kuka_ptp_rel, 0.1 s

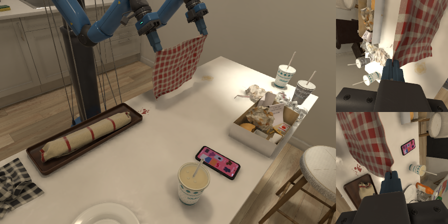R joints -24 28 111 -15 -103 -74, 623 -41 1215, 63 -1 -78, 78 -1 63, 2. L joints 8 24 118 6 -103 -95, 624 271 1216, 64 -1 -77, -77 0 -64, 3. Torso joints 809. Base. Camera 1194 -635 1560, -49 61 -63, 73 68 9

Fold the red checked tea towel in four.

R: PTP_REL {A1 0.01, A2 0.02, A3 -0.05, A4 0.01, A5 0.02, A6 0.00}
R: GRIP(3.6)
L: PTP_REL {A1 0.00, A2 0.02, A3 -0.05, A4 0.00, A5 0.03, A6 0.00}
L: GRIP(3.8)
